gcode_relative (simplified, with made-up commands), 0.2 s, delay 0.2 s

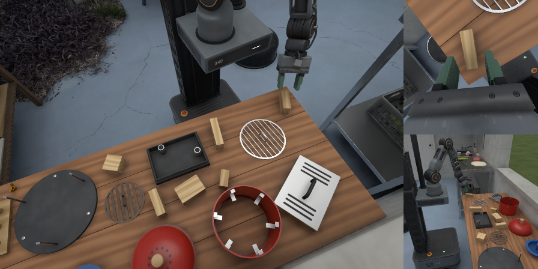R 399 118 839, 43 -27 -86, -51 -86 1, 47. Base. Camera 742 -363 1434, -46 17 -87, 44 90 -6

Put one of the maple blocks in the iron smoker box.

G4 P0
